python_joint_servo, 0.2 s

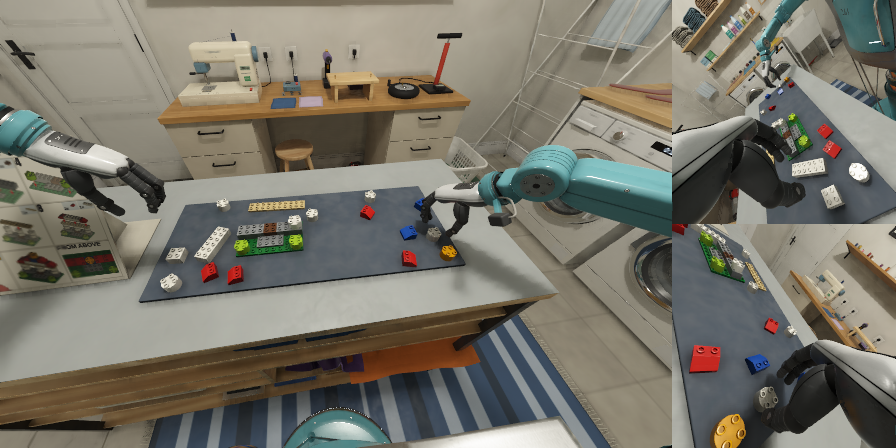R joints 93 74 -91 113 78 -47 13, 503 -301 918, 0 0 -100, 86 50 0, 46, tips 15 16 124, 24 77 125, 7 78 125. L joints 77 55 -41 84 105 -97 -52, 506 316 1040, 0 -1 -100, -15 99 -1, 42, tips 15 -18 124, 24 -75 125, 6 -75 125. Torso joints 262. Base. Head -7 47. Camera 165 -9 1316, 68 -8 -73, -12 -99 0
right.servo_j([1.615, 1.287, -1.590, 1.977, 1.353, -0.828, 0.228])
right.gripper.move(0.046)
right.move_thumb(0.015, 0.016, 0.124)
right.move_index(0.024, 0.077, 0.125)
right.move_middle(0.007, 0.078, 0.125)
left.servo_j([1.351, 0.966, -0.714, 1.468, 1.840, -1.699, -0.911])
left.gripper.move(0.042)
left.move_thumb(0.015, -0.018, 0.124)
left.move_index(0.024, -0.075, 0.125)
left.move_middle(0.006, -0.075, 0.125)
torso.move(0.262)
base.move(0.000, 0.000, 0.000)
head.move(-0.120, 0.822)

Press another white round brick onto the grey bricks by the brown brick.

right.servo_j([1.615, 1.285, -1.590, 1.976, 1.352, -0.828, 0.229])
left.servo_j([1.346, 1.036, -0.688, 1.406, 1.860, -1.756, -0.991])
left.gripper.move(0.043)
left.move_thumb(0.015, -0.019, 0.124)
left.move_index(0.024, -0.076, 0.125)
left.move_middle(0.006, -0.076, 0.125)
head.move(-0.117, 0.822)
